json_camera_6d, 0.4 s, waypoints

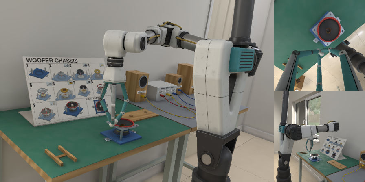R -90 109 957, -6 98 21, 89 14 -43, 12, tips 0 -8 199, 12 7 199, -12 7 199. Base. Camera 435, 12 -96 -23
{"arm": {"position": [-0.090, 0.109, 0.957], "rotation": [0.446, -0.160, 0.881, 0.893, 0.145, -0.426], "gripper": 0.012, "thumb": [0.000, -0.008, 0.199], "index": [0.012, 0.007, 0.199], "middle": [-0.012, 0.007, 0.199]}, "base": [0.000, 0.000, 0.000]}

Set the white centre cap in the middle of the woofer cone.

{"arm": {"position": [-0.062, 0.093, 1.033], "rotation": [0.437, -0.159, 0.885, 0.794, -0.395, -0.462], "gripper": 0.000, "thumb": [0.000, -0.006, 0.198], "index": [-0.001, 0.003, 0.195], "middle": [0.000, 0.004, 0.195]}, "base": [0.000, 0.000, 0.000]}
